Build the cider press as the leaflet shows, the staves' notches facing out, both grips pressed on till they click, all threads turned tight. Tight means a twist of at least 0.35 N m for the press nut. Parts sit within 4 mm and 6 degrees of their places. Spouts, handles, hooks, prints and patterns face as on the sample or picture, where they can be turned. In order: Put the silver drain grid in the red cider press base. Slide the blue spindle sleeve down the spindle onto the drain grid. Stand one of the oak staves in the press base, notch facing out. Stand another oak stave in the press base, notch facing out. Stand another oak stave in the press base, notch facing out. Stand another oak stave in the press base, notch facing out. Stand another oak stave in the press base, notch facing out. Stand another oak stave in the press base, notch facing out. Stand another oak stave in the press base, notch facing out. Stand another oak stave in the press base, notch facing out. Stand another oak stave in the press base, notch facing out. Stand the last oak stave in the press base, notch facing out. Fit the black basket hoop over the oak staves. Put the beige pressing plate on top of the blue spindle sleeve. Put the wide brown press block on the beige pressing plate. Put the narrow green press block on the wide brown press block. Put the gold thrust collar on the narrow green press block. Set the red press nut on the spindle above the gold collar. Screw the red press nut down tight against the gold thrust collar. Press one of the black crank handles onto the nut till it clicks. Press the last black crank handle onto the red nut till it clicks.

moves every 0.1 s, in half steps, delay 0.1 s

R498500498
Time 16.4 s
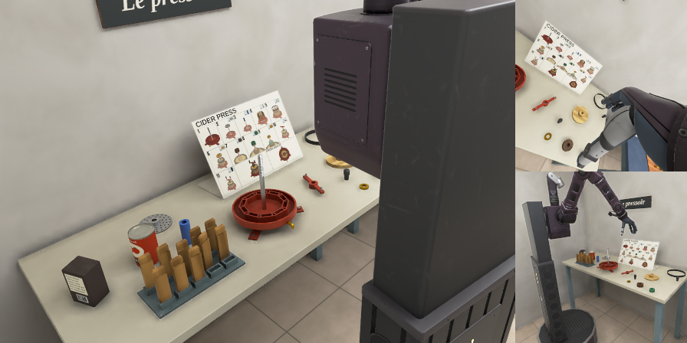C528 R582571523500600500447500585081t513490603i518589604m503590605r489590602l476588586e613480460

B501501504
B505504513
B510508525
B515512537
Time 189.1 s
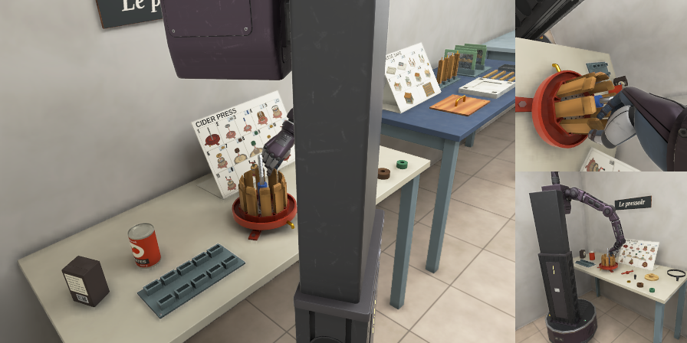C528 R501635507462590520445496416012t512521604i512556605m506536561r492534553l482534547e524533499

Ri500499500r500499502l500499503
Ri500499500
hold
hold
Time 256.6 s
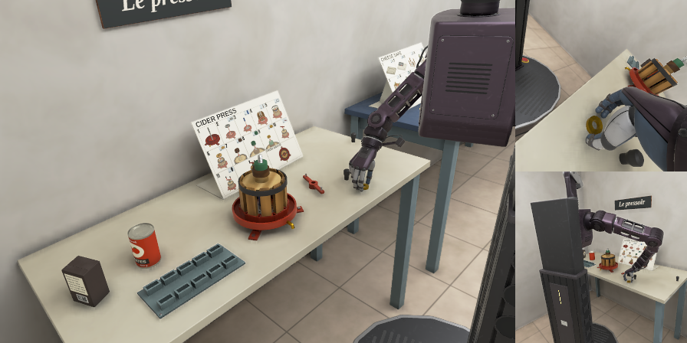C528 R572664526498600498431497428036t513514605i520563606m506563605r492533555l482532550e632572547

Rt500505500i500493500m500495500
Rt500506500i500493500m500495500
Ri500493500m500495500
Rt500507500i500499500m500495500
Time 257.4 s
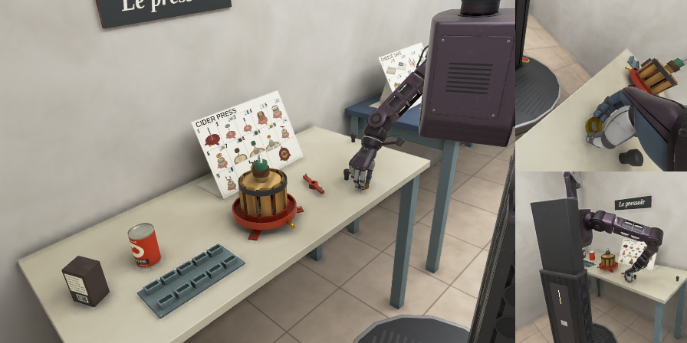C528 R572664526498600498431497428025t513516605i520553606m506553606r492533555l482532550e632572547

R500500498
R499496496i499495499l500500498
R498484496r500500498l501500498
R498468498t501508499i499496499r500500498
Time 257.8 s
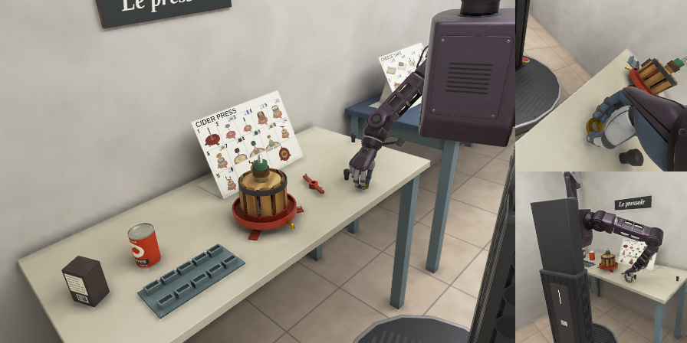C528 R572664526498600498431497428022t512518605i520551606m505553605r492533553l482533548e632572547

R500462498l500501498
R500462498i499497499m500497499r500501499l500501499
R500472498t500504499i500497500m500498500r500501499
Rt499503501m501497501r500500505l500499505
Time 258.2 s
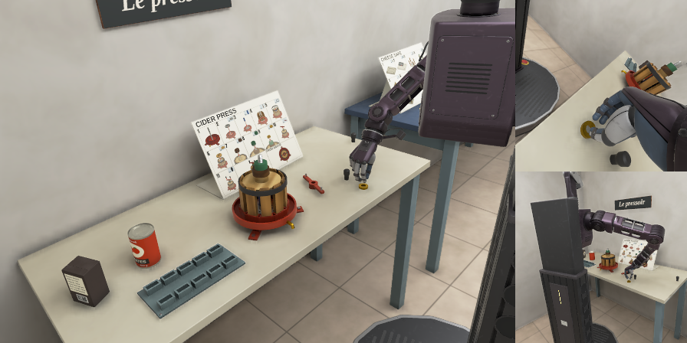C528 R572657526498600498431497428011t513525604i519547605m505550604r492533551l482533546e634568548

Ri501497501r500500505
Rt500503500i500496500m500496500
Rt500506500m500495500
Rt500506500m500495500
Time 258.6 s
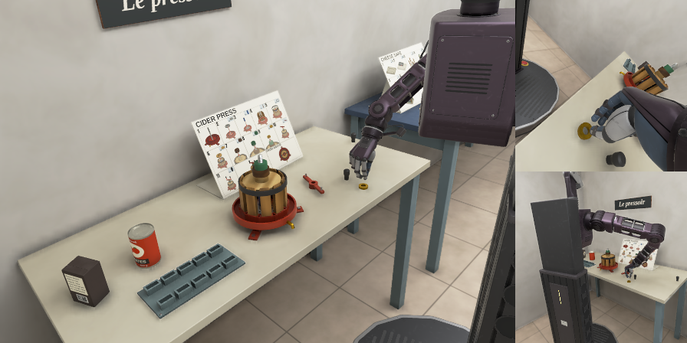C528 R572655526498600498431497428005t512528605i520544606m505547605r492534555l482532550e635566548

Ri500499500m500496500
Rt500505500
Rt500502500i500502501m500500499
Rt500493502i501512503m499497495
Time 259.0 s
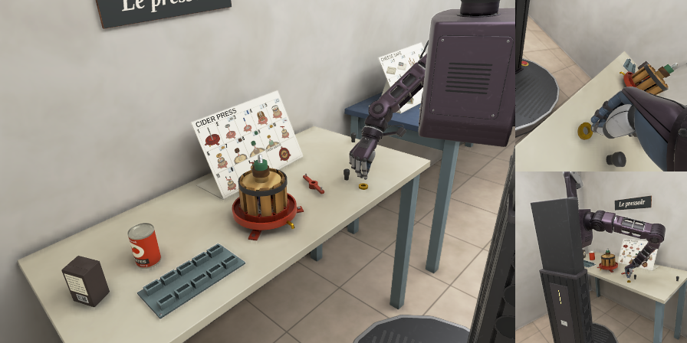C528 R572656526498600498431497428000t513533605i520542605m505542605r492534556l482532550e635567548

Rt500477502i500526503m499490481
Rt500467500i495538499m499491466
Rt501466497i495531497m501498464
Rt500474496i495521496
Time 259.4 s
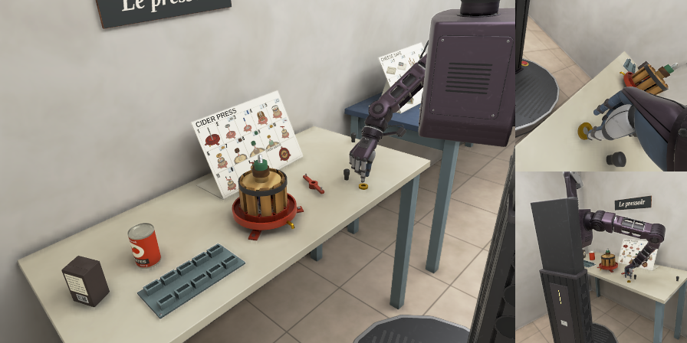C528 R572656526498600498431497428022t513516607i520566609m504533586r492534556l482532550e635567548

Ri496513496
hold
Rm500501499
Rt500501500i499498500
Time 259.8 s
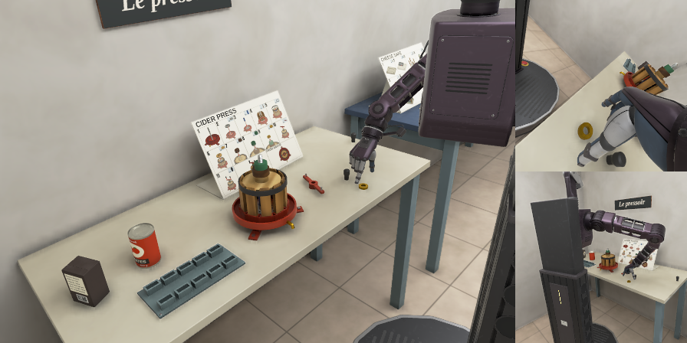C528 R572656526498600498431497428059t512490603i513586605m505536563r492534556l482532550e635567548

R500502498t500508500i499491496
R498504498t500512496i499488491
R498506500502500498500t500515489i500490489
R498508500t500513487i501491488
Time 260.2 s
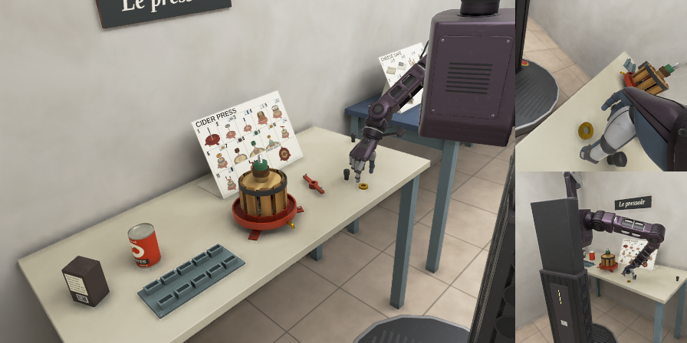C528 R572656526498600498431497428043t513500602i512574600m505537562r492534556l482532550e634567548

R498508500t500511490i500497494
R500508498t500504495i500497496
R500508498502500498500t500503498i500498499
R498508498t500502499i500496499r500500499l500500499
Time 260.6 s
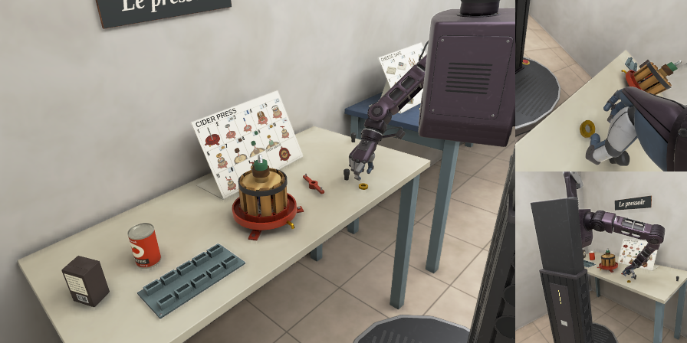C528 R572658527499600499431498428028t513512591i513568591m505537562r492534556l482532550e634568548

R498506500t500500501i500499500r499500500
R498506500t500501500i500499500r499500500
R500506500502500500500r500500501
hold
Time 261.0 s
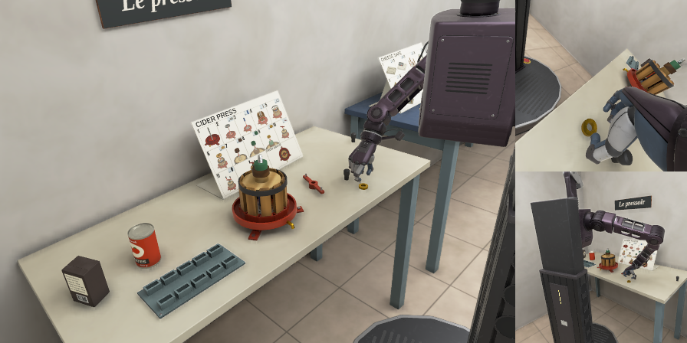C528 R572659527499600499431499428026t513513591i513566591m505537562r491534555l482532550e633569548

hold
hold
R498504498
R498512498
R498524496
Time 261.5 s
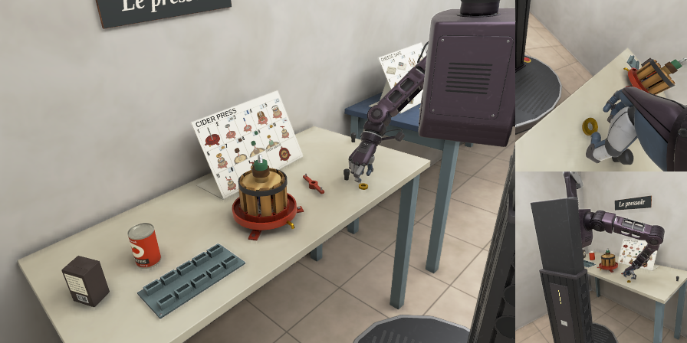C528 R572660527500600500431500428025t513514590i513566591m505537562r492534556l482532550e633569548

R498530496
R498528498
R498524498
R500516498
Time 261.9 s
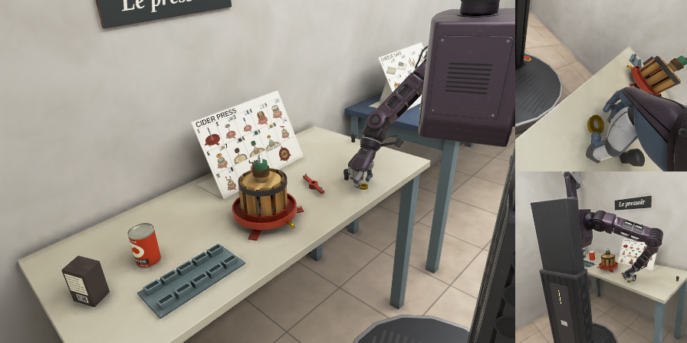C528 R572665527500600500431500428025t513514590i513566591m505537562r492534556l482532550e631573547

R500510498
hold
R500502498
hold
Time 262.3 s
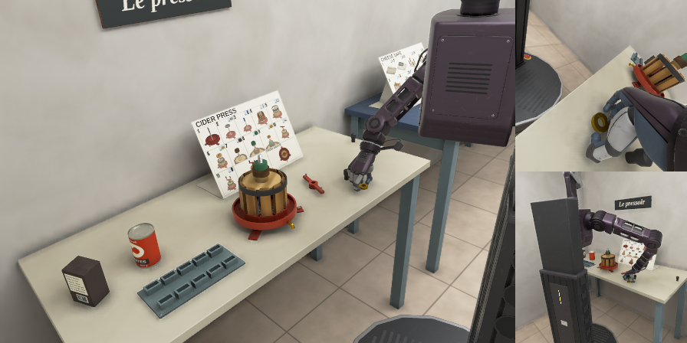C528 R572668527499600500431500428025t513514590i513565591m505537562r492534556l482532550e630575546

Rt501499500i500500501
hold
Rt501504501i501495501
Rt500504500
hold
Rt500502500i500495500
Ri500495500
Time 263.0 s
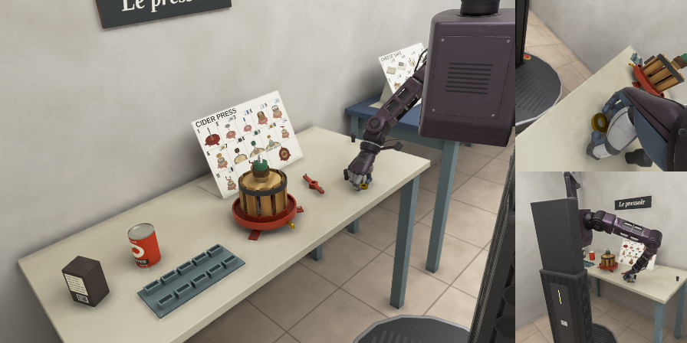C528 R572668527499600500431500428020t513516590i514561591m505537562r492534556l482532550e630575546

Rt500502500i500495500
Rt501503500i501496500
Rt501504500i501496501
Rt500501500i500499500r500500499
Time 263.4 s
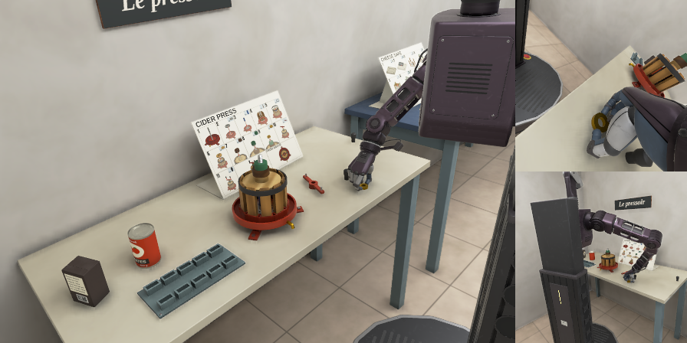C528 R572668527499600500431500428016t514518590i514557591m505537562r492534556l482532550e630575546

Rt500503499i500497499m500500499r500500498l500501499
Rm500500497r500500497l501500498
Rt500504499i500495499l501501498
Ri501495499m500500497r500500498l501501498
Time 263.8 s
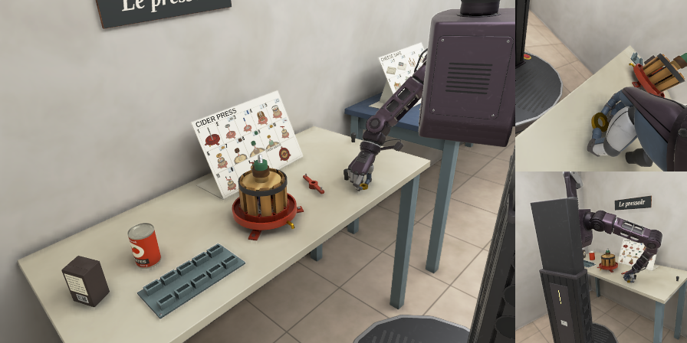C528 R572668527499600500431500428015t514520590i514557591m505537561r492534554l482533549e630575546

Rm500500497r500500498l500500498
hold
Rm500500497r500500498l500500498
hold
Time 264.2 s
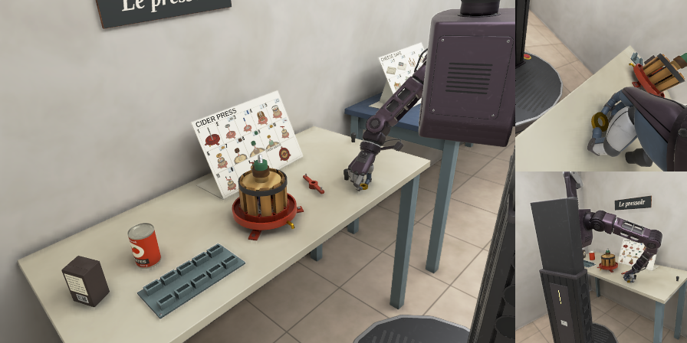C528 R572668527499600500431500428014t514520591i515557591m505537557r492534551l482533546e630575546

Rm500500498r500500498
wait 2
R500494498
R500486498r500501499l500501499
R498480498
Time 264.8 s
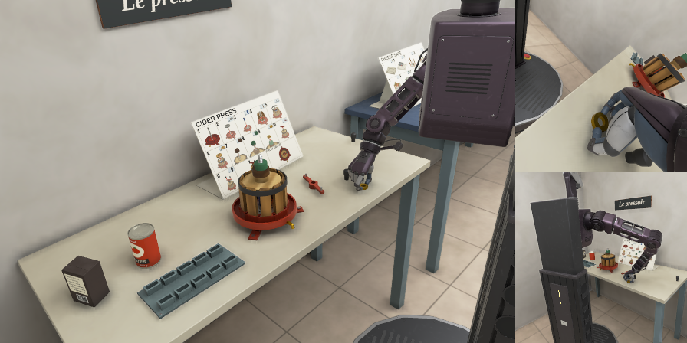C528 R572668527500600500431500428014t514520591i515557592m505537555r492534550l482534545e630575546

R498478498
R500476498
R500474498r500501499
R500474498
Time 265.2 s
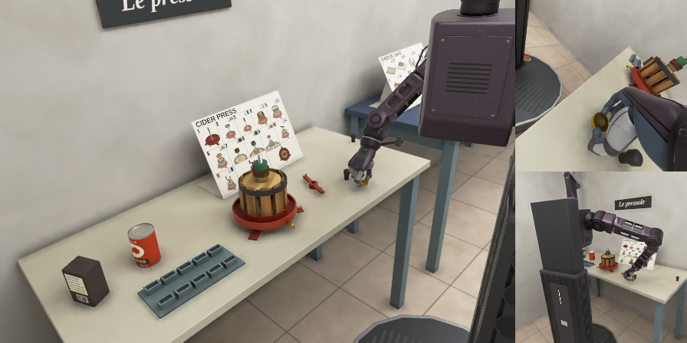C528 R572663527500600500431500428014t514520591i515556592m505537555r492535549l482535544e631572547

R500476498
R500484498
hold
hold
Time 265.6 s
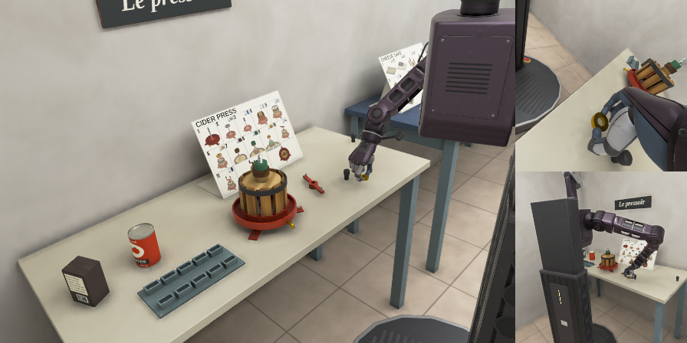C528 R572659527500600500431500428014t514520591i515556592m505537555r492535548l482535544e633569548

hold
hold
R491492495
R481482492
R462466489
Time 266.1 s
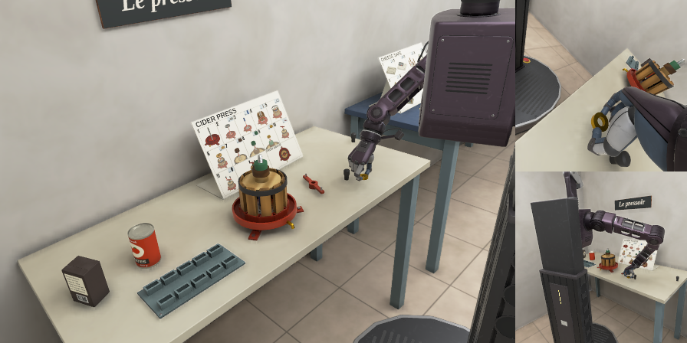C528 R571658526500600500431500428014t514520591i515556592m505537555r492535548l482535544e633569548

R445452483
R430438477
R420430474e459494511
R416426474e451492512
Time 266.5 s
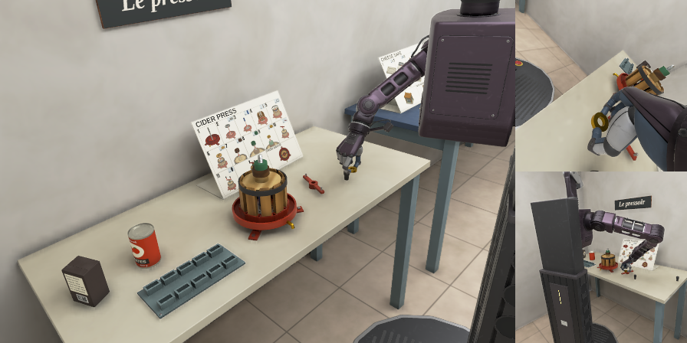C528 R560648523500600500431500428014t514520591i515556592m505537555r492535548l482535544e629568549

R418428472
R416430470
R413432469
R413438467
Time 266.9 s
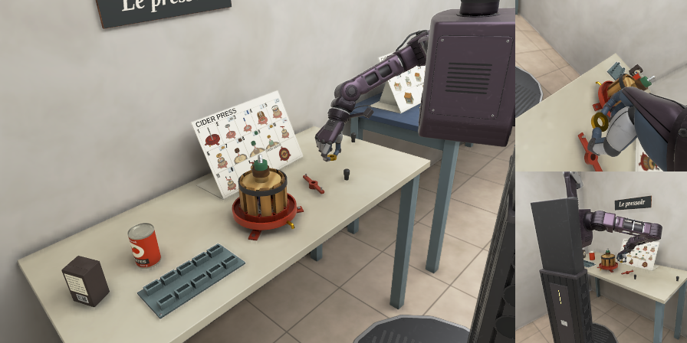C528 R543634518500600500431500428014t514520591i515556592m505537555r492535548l482535544e619567551

R411442463
R408448459
R406450458e406494490
R406452458
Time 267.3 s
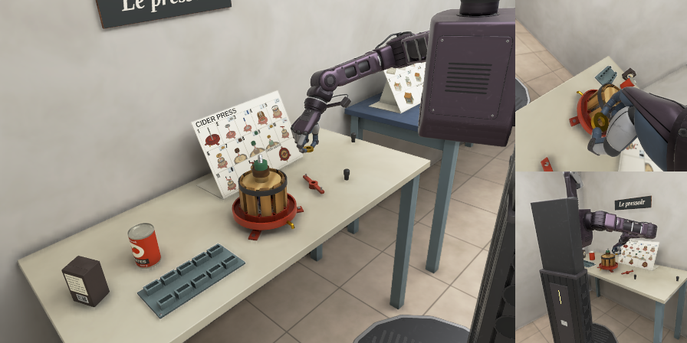C528 R525623510500600500431500428014t514520591i515556592m505537555r492535548l482535544e603567551

R408452457
R408452457
R410454457
R418472460
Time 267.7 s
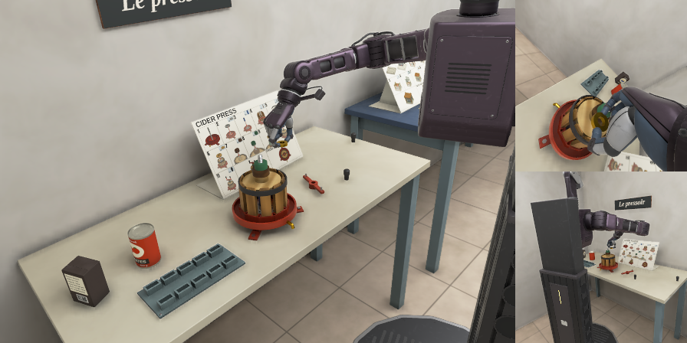C528 R506613502500600500431500428014t514520591i515556592m505537555r492535548l482535544e583566546

R431492464
R450512474
R469522482
R487520490
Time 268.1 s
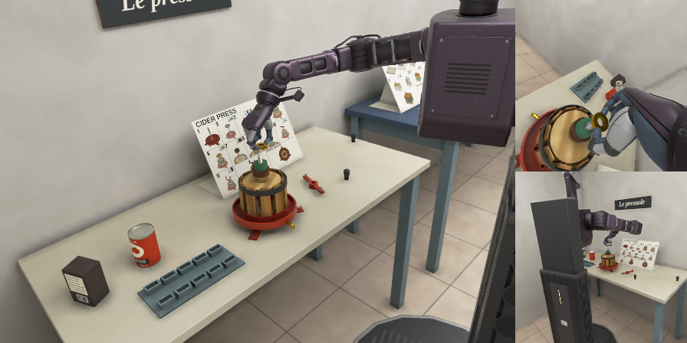C528 R493613496500600500431500428014t514520591i515556592m505537555r492535548l482535544e570565539

R495512495
hold
R500502498500500500500
hold
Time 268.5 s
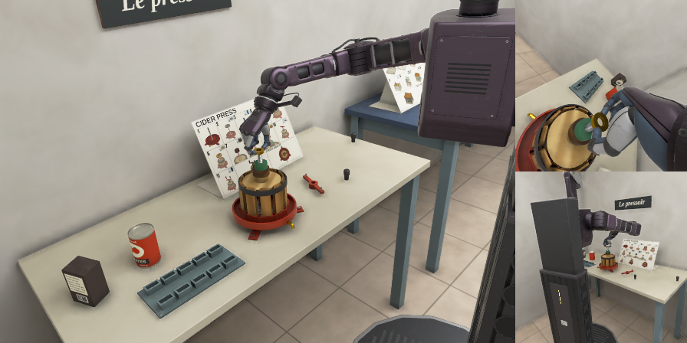C528 R492615495500600500431500428014t514520591i515556592m505537555r492535548l482535544e568567537

hold
R502498498
R504500498
R504502498
R504508498
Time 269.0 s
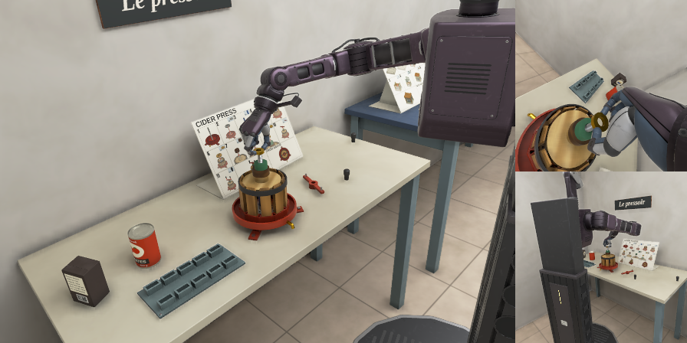C528 R492615495500600500431500428014t514520591i515556592m505537555r492535548l482535544e568567537

R504514499
R502520500e502502500
R502522498
R500520498
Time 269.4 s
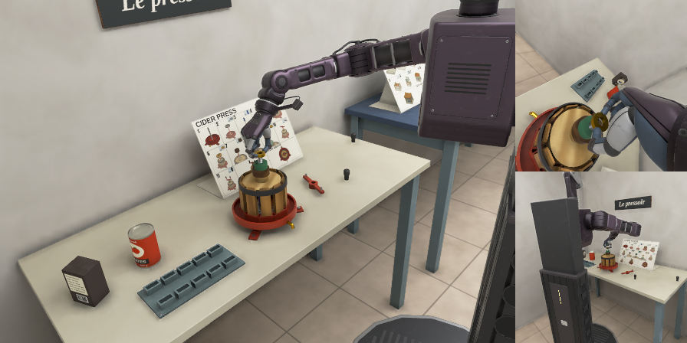C528 R493618495500600500431500428014t514520591i515556592m505537555r492535548l482535544e568568537

R500518498
R500512498t500502499i500497499
Rt500501500i500499500
Rt500498500i500502500
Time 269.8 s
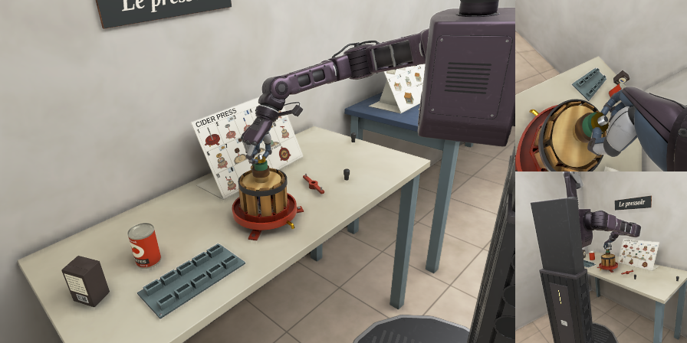C528 R492622495500600500431500428014t514520591i515557592m505537555r492535548l482535544e568570537

Rt500495501i500504500
Rt499493500i499507499m500500502r500500501l500500501
Rt499495499m500500505
Rt499498499m500500505r500499505l500499505
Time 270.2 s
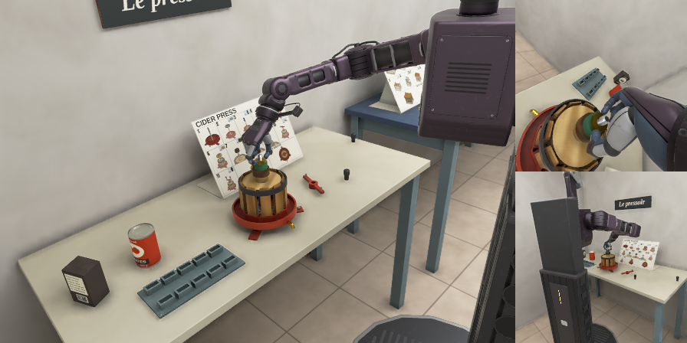C528 R492622495500600500431500428021t514516592i514561592m505537555r492535548l482535544e568570537

Rt500500499m500500505
Rl500500503
R501498496r500500502l500500501
R501496496t500501500m500500502r500500502l500500501
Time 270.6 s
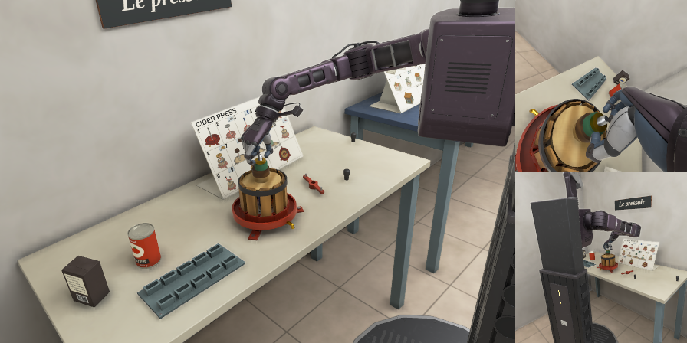C528 R492622495500600500431500428024t513514590i513565591m505537561r492534553l482534548e568570537

R501492496m500500503r500499502l501499502
hold
R500494498m500500501
Rm500500499
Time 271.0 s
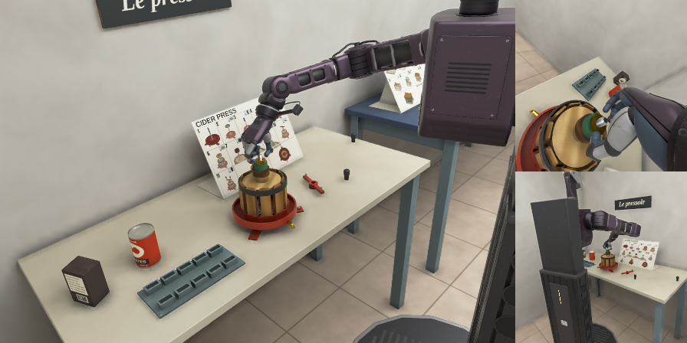C528 R493621495500600500431500428024t513515590i513565591m505536564r492534555l482533550e568569537

hold
hold
R502488498
R504478498
R518474500
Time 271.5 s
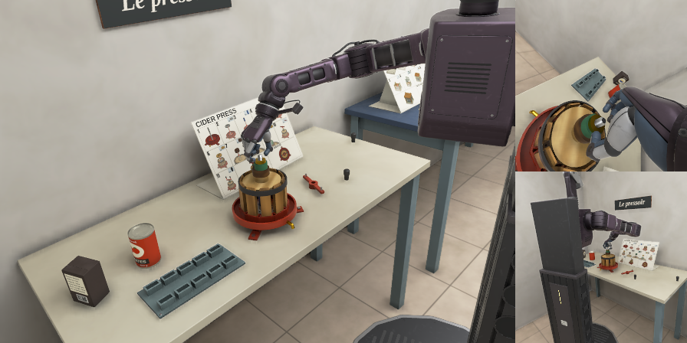C528 R493620495500600500431500428023t513515590i513565591m505536562r492533555l482533550e568569537

R534478500
R542486501
R538494499
R524498499
